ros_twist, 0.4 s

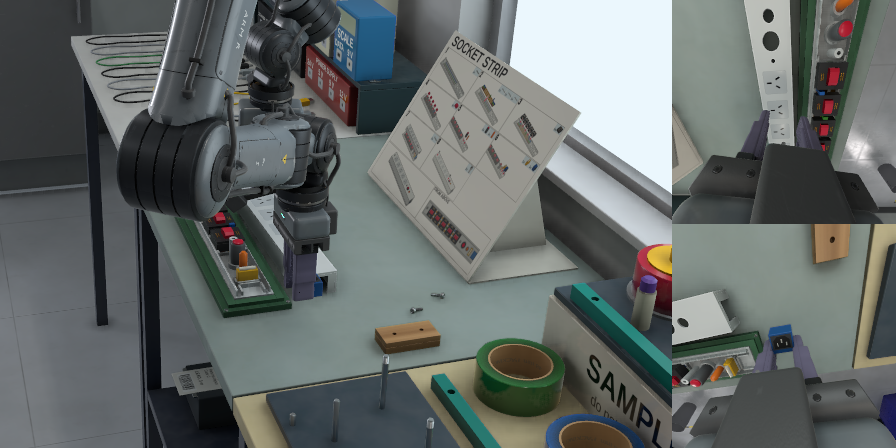R 140 -125 67, 0 0 -100, 0 -100 0, 27. L 178 141 107, 0 0 -100, -98 22 0, 41. Base. Camera -280 -1317 786, 33 83 -44, 94 -34 5

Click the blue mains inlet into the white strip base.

right_twist: {linear: {x: 0.070, y: 0.045, z: 0.020}, angular: {x: 0.20, y: -0.21, z: 1.42}}
right_gripper: {position: 0.000}
left_twist: {linear: {x: 0.000, y: 0.000, z: 0.000}, angular: {x: 0.00, y: 0.00, z: 0.00}}
left_gripper: {position: 0.041}
cmd_vel: {linear: {x: 0.000, y: 0.000}, angular: {z: 0.000}}
